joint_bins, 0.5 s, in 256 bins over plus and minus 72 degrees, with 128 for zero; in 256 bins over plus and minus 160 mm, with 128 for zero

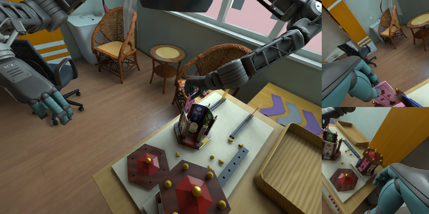R joints 36 49 -22 87 82 -80 -46, 571 -339 1146, 0 0 -100, 50 87 0, 63, tips 15 8 124, 23 86 125, 6 86 126, -10 40 66. L joints 69 41 -99 102 113 -65 -89, 348 86 1015, -7 -4 -100, 74 67 -7, 0, tips 15 -40 124, 24 -53 126, 7 -54 125, -10 -42 56. Torso joints 552. Base. Camera 820 -97 1438, -68 7 -73, 3 100 7

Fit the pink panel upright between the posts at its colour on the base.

128 128 128 128 128 128 128 166 128 128 128 128 128 128 128 128 128 128 128 128 119 121 125 114 125 134 118 0 128 128 128 128 128 128 128 128 128 128 128 128 128 128 128 128
